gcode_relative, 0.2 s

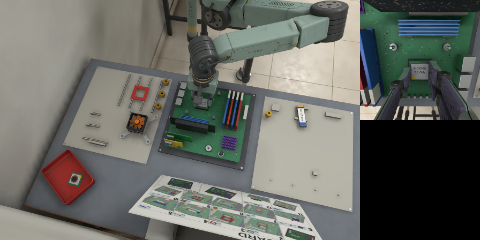R 550 5 827, 0 0 -100, 0 -100 0, 31. Base. Camera 1014 102 1681, -40 -16 -90, -24 97 -7

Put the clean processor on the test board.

G91 G1 X0.2 Y0.0 Z-3.0 A0.0 B0.0 C0.3 S0.1
